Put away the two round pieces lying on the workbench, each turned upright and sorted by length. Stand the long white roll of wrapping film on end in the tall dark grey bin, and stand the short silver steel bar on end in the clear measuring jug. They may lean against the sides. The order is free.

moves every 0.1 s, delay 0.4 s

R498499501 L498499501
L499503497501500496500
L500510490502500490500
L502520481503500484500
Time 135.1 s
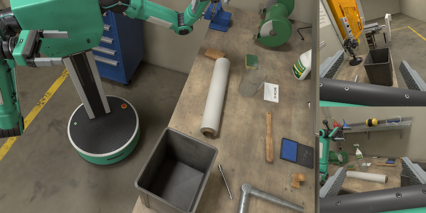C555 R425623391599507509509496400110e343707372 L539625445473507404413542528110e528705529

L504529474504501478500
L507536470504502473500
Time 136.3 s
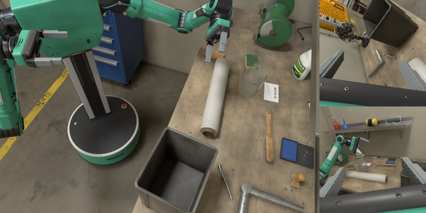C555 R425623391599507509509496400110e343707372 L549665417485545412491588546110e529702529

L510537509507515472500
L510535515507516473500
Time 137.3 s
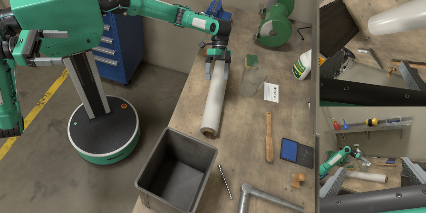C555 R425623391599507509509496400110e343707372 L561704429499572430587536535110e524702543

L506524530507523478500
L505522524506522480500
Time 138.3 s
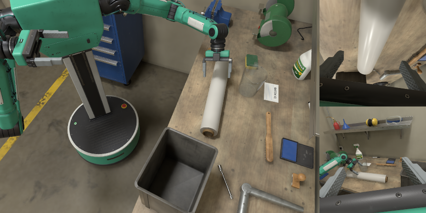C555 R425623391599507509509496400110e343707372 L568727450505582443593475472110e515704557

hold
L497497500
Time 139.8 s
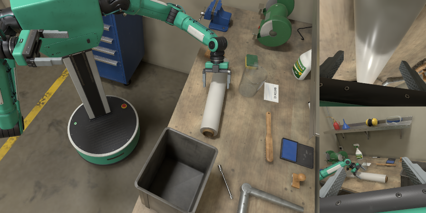C555 R425623391599507509509496400110e343707372 L570744445505582443593475472110e514709553

L499503499
L499500500
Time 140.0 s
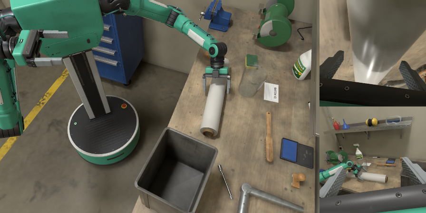C555 R425623391599507509509496400110e343707372 L571750443505582443592475472110e514711551

L499499501
hold
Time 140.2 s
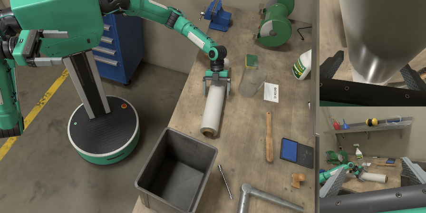C555 R425623391599507509509496400110e343707372 L571752442505582443592474472110e514711550

hold
hold
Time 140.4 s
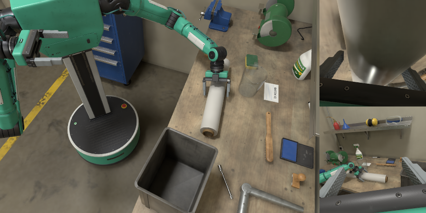C555 R425623391599507509509496400110e343707372 L571752442505582443592474472110e514712549

L499498501
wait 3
L499499501500500500460
L499499501500500500460
L499498501500500500460
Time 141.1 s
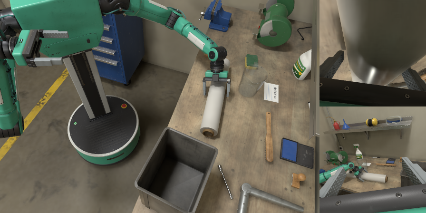C555 R425623391599507509509496400110e343707372 L571752442505582443592474472110e514712549

L499498500500500500460
L498498500500500500490
L498498500500500500490
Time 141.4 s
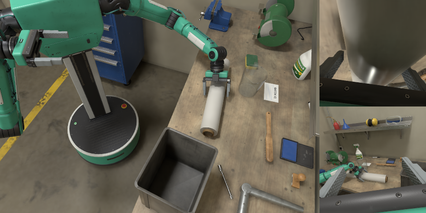C555 R425623391599507509509496400110e343707372 L571752442505582443592474472098e514712549

L498498500500500500490
hold
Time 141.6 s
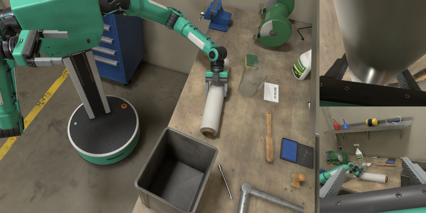C555 R425623391599507509509496400110e343707372 L571752442505582443592475472084e514711549

hold
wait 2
L498491501
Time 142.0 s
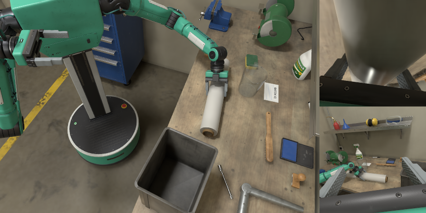C555 R425623391599507509509496400110e343707372 L571752442505582443592475472084e514711549

L498484500
L498473499499497502500
L498464497497493505500
L495460494495489508500
L491455490494488510500
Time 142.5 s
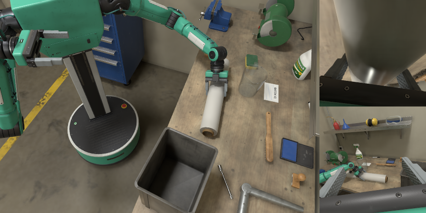C555 R425623391599507509509497400110e343707372 L571752442505582443593475472084e514711550

L489453485494487512500
L487458480495486513500
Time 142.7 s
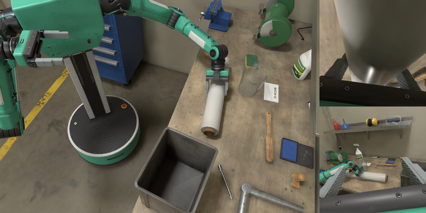C555 R425623391599507509509497400110e343707372 L571747441505582443594477475084e515710550

L485456477495487513500
L483452474495488512500
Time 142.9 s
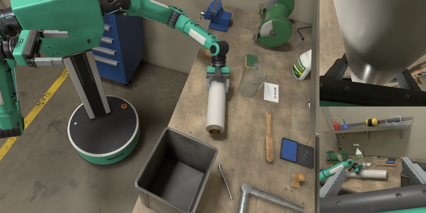C555 R425623391599507509509496400110e343707372 L570740440504581441597483484084e516709550

L481449472495489513500
L479453469495489513500
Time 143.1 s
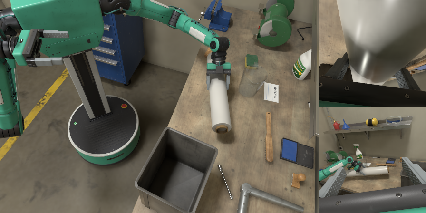C555 R425623391599507509509496400110e343707372 L567730435503579438600495498082e518709547

L478452467495489513500
L478452466495489513500
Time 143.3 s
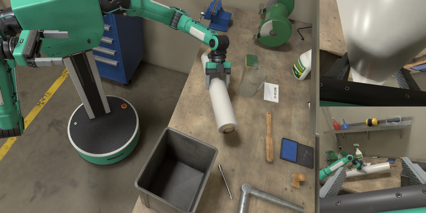C555 R425623391599507509509497400110e343707372 L564722429503577437600504509082e521707543

L478453465495490514500
L477453465495490514500
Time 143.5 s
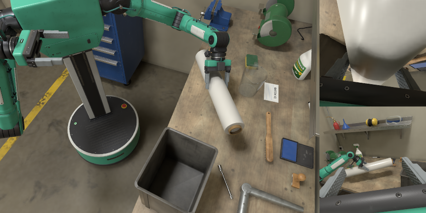C555 R425623391599507509509497400110e343707372 L561715425501577436598512516082e523706541

L477453464495490514500
L476454464496491513500e507499449
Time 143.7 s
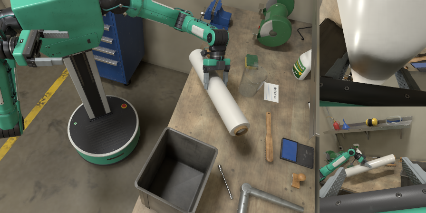C555 R425623391599507509509497400110e343707372 L556705416500575434593524527082e528703532

L476454463496491513500e504499445
L476455462496490514500e502497445
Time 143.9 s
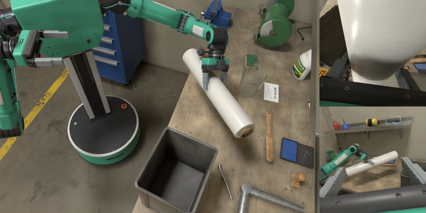C555 R425623391599507509509497400110e343707372 L552696408498574432587534535082e531701524

L476455462496490514500e500494445
L476456462496490514500e498492445
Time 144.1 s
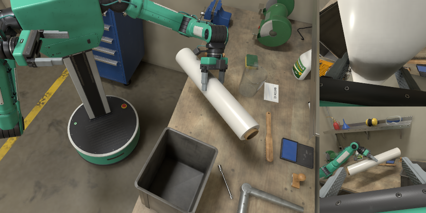C555 R425623391599507509509496400110e343707372 L548688400497572431580543542082e533700514

L476455462496490514500e495490446
L477457464496490515500e492488448
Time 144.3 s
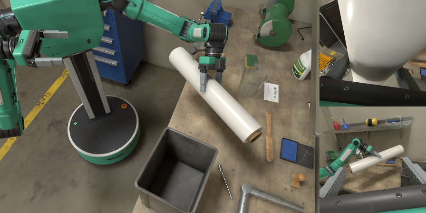C555 R425623391599507509509497400110e343707372 L544680392495571430571552548082e534699502

L477458465496491515500e490487451
L478460466497490515500e489485453
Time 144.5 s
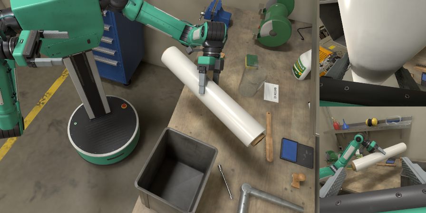C555 R425623391599507509509497400110e343707372 L540674386494570429564557552082e534698496

L479461467497490515500e487484455
L480462468497490515500e486483459
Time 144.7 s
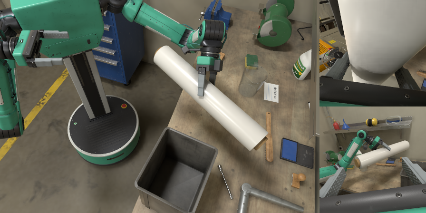C555 R425623391599507509509497400110e343707372 L535665376492569428549566557082e532694479

L480464470497491515500
L482466471498491515500
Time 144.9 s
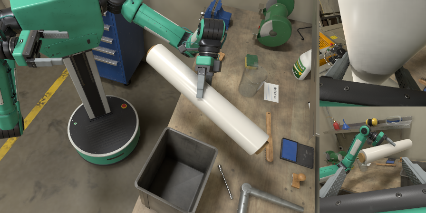C555 R425623391599507509509497400110e343707372 L531658368490567427536571560082e530691469

L483468473498490515500
L484469475498490515500
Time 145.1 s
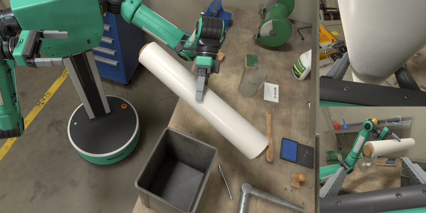C555 R425623391599507509509497400110e343707372 L528653363489566426526574562082e529689464

L485471477499490515500
L486472478499490516500
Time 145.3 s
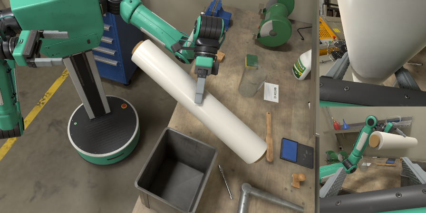C555 R425623391599507509509497400110e343707372 L524645354486564425509576564082e524683452

L487475479499490516500
L488477480499490516500
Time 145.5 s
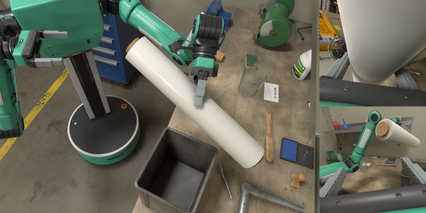C555 R425623391599507509509497400110e343707372 L521640348485563424495576564083e521679446

L489479482500491516500
L490480485500491516500
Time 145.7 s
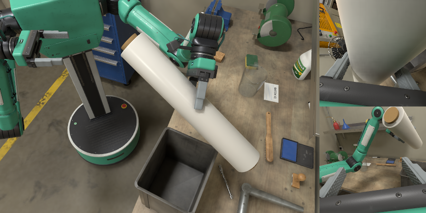C555 R425623391599507509509497400110e343707372 L518635343483562424481574564083e517675441

L491482486500491516500
L492483487500490516500
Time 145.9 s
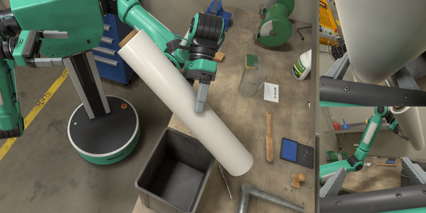C555 R425623391599507509509497400110e343707372 L517633339481561423471571564082e516673439

L493486488501490516500
L493487490501491516500
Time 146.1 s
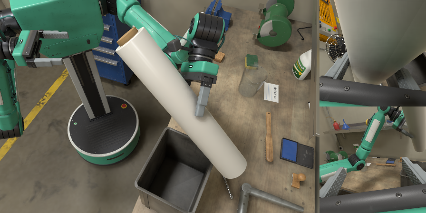C555 R425623391599507509509497400110e343707372 L514629334479560423455564562083e511668433

L494489491501491516500
L494490491501491516500
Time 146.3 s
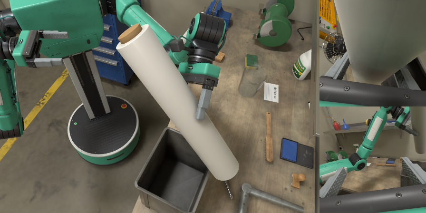C555 R425623391599507509509497400110e343707372 L513627332478559422446559560083e510667431

L495492493502491516500
L494494493503491516500
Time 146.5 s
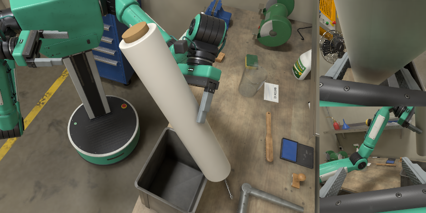C555 R425623391599507509509497400110e343707372 L512625329476558422435550557083e507665429

L495495493503491516500
L494496493502492515500
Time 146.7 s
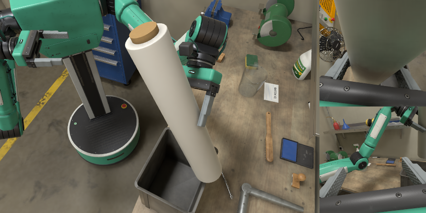C555 R425623391599507509509497400110e343707372 L511624325474556422424538552082e504663426

L495497495502493514500
L495498496502493512500
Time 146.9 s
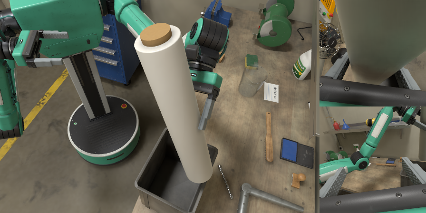C555 R425623391599507509509497400110e343707372 L511624324472556422418529549082e503662425

L494500495501495508500
L493501493500498504500
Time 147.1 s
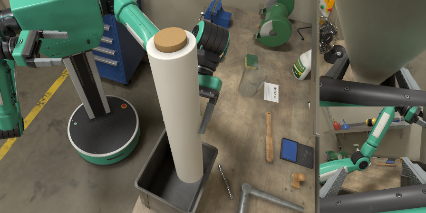C555 R425623391599507509509497400110e343707372 L510624321470555422411514544082e500661423

L495499496499499502500
hold
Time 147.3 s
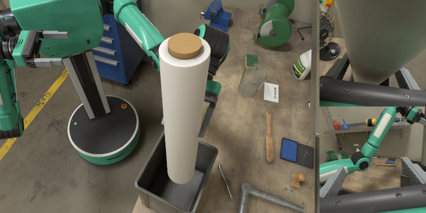C555 R425623391599507509509497400110e343707372 L509625319469554422408504539082e499661423

hold
hold
